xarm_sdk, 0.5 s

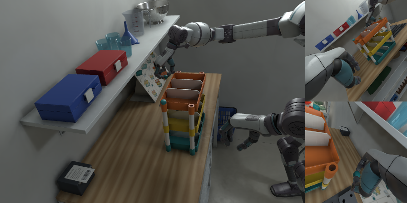R 830 -240 239, -3 -1 -100, 93 36 -4, 10, tips 24 36 133, 26 76 135, 9 56 79. L 629 370 271, 22 -12 -97, -74 63 -25, 20, tips 22 -38 153, 34 -78 154, 9 -78 154. Base. Camera 870 963 883, 4 -83 -55, -99 3 -12
right.set_servo_cartesian([830.5, -239.8, 239.4, -178.0, -0.3, 111.1])
right.set_gripper_position(70)
right.move_thumb(24.2, 36.0, 133.0)
right.move_index(26.4, 76.4, 135.3)
right.move_middle(8.9, 56.0, 78.7)
left.set_servo_cartesian([628.5, 369.6, 271.4, -165.7, 3.1, -129.8])
left.set_gripper_position(144)
left.move_thumb(21.6, -37.5, 153.0)
left.move_index(34.0, -78.0, 154.1)
left.move_middle(9.0, -78.2, 154.4)
base.move(0.0, 0.0, 0.0)

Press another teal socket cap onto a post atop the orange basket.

right.set_servo_cartesian([830.8, -129.6, 311.8, -178.0, -0.3, 111.2])
right.set_gripper_position(0)
right.move_thumb(24.4, 39.4, 131.4)
right.move_index(27.3, 70.9, 132.9)
right.move_middle(8.8, 55.5, 79.5)
left.set_servo_cartesian([628.5, 369.5, 271.9, -165.7, 3.1, -129.8])
left.set_gripper_position(147)
left.move_thumb(21.6, -37.6, 153.0)
left.move_index(34.0, -78.1, 154.1)
left.move_middle(8.9, -78.1, 154.4)
base.move(0.2, 0.0, 0.0)
